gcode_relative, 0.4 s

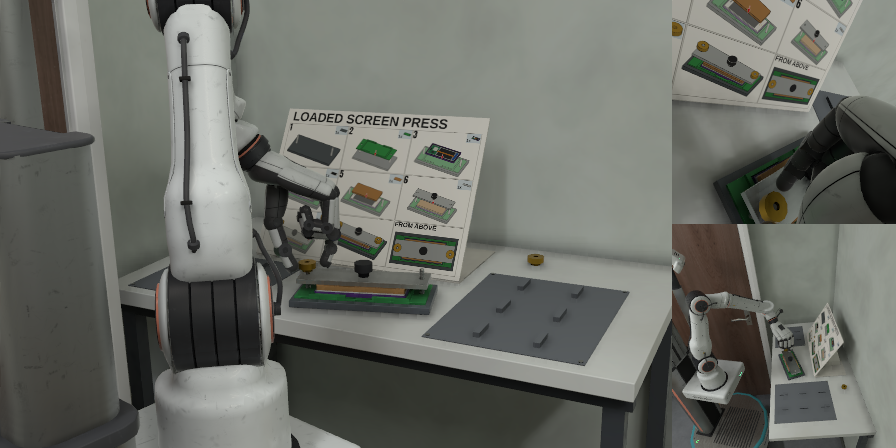R 474 271 67, -3 -11 -99, 87 -50 2, 20, tips 21 38 177, 21 95 178, 9 62 99, -14 57 90, -31 57 80. Base. Camera -497 -710 519, 70 66 -27, 68 -73 -3

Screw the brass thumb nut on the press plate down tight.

G91 G1 X-1.2 Y1.6 Z-1.3 A4.0 B-4.5 C-0.1 S19.4
M100 (middle) 0.1 -0.1 4.2
M100 (ring) 0.1 -0.1 3.1
M100 (little) 1.0 -0.7 2.3
